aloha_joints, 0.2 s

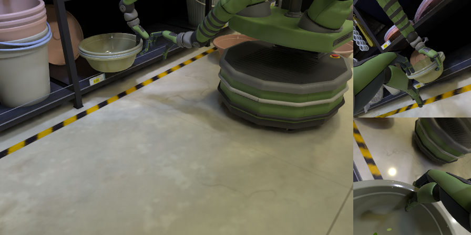R joints 19 57 -47 90 33 52 159, 418 -648 238, 20 -24 -95, -60 73 -31, 6, tips 14 25 149, 23 46 144, 6 46 144. L joints -21 88 25 90 -38 -38 -28, 462 -413 314, 16 -62 -77, -18 74 -64, 75, tips 15 4 144, 24 -86 144, 7 -86 144. Torso joints 12. Camera 1478 771 892, -59 -62 -52, -72 69 -1
[-0.359, 1.538, 0.438, 1.568, -0.660, -0.668, -0.484, 0.64, 0.015, 0.004, 0.144, 0.024, -0.086, 0.144, 0.007, -0.086, 0.144, 0.335, 1.001, -0.824, 1.574, 0.584, 0.914, 2.775, 0.05, 0.014, 0.025, 0.149, 0.023, 0.046, 0.144, 0.006, 0.046, 0.144, 0.012]

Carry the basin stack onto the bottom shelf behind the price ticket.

[-0.359, 1.539, 0.438, 1.566, -0.661, -0.667, -0.483, 0.64, 0.016, 0.005, 0.144, 0.024, -0.087, 0.144, 0.007, -0.086, 0.144, 0.334, 1.000, -0.824, 1.578, 0.586, 0.902, 2.773, 0.00, 0.017, 0.050, 0.146, 0.017, 0.026, 0.134, 0.006, 0.039, 0.141, 0.012]
